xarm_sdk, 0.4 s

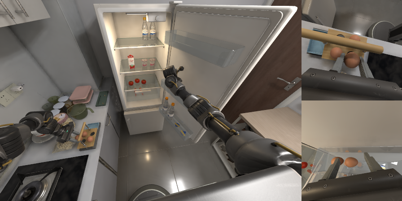R 767 -354 496, 39 -52 -76, -83 -55 -5, 73. L 564 443 258, -1 -40 -92, -100 2 0, 42. Base. Camera 131 -15 974, 70 -14 -70, -19 -98 0
right.set_servo_cartesian([766.8, -354.4, 495.9, -176.4, -40.1, -58.5])
right.set_gripper_position(564)
left.set_servo_cartesian([564.5, 442.8, 257.7, -179.9, -23.7, -91.0])
left.set_gripper_position(322)
base.move(0.0, 0.0, 0.0)

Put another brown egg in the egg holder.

right.set_servo_cartesian([769.7, -354.1, 472.9, -174.5, -28.7, -52.1])
right.set_gripper_position(505)
left.set_servo_cartesian([561.2, 438.9, 242.2, -179.9, -24.2, -91.0])
left.set_gripper_position(300)
base.move(-0.1, 0.0, 0.0)
